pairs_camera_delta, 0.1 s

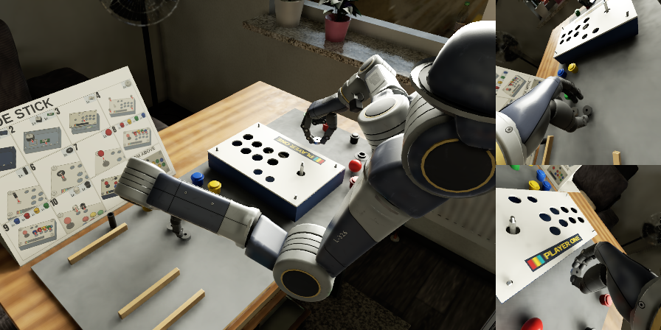R 192 -72 1135, -2 78 62, -94 -22 25, 15, tips 16 33 124, 24 62 125, 6 64 125, -10 42 56, -22 42 51. L -137 127 898, -2 78 62, -27 59 -76, 35, tips 15 -22 125, 24 -72 125, 6 -72 125, -10 -40 66, -22 -39 60. Base. Camera 715, 2 -78 -62

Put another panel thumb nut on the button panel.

R: position x=-35 y=-25 z=+0 rotation rx=+0.0 ry=+0.0 rz=-0.1 grip=-14 thumb thumb_x=+3 thumb_y=+27 thumb_z=-12 index index_x=-3 index_y=-14 index_z=-5 middle middle_x=+0 middle_y=-15 middle_z=-7 ring ring_x=+0 ring_y=+0 ring_z=+0 little little_x=+1 little_y=-1 little_z=+1 | L: position x=-1 y=+15 z=+11 rotation rx=+0.1 ry=-0.1 rz=+0.0 grip=-1 thumb thumb_x=+0 thumb_y=+0 thumb_z=+0 index index_x=+0 index_y=+0 index_z=+0 middle middle_x=+0 middle_y=+0 middle_z=+0 ring ring_x=+0 ring_y=+0 ring_z=+0 little little_x=+0 little_y=+0 little_z=+0 | base forward=+0 left=+0 turn_left=+0.0
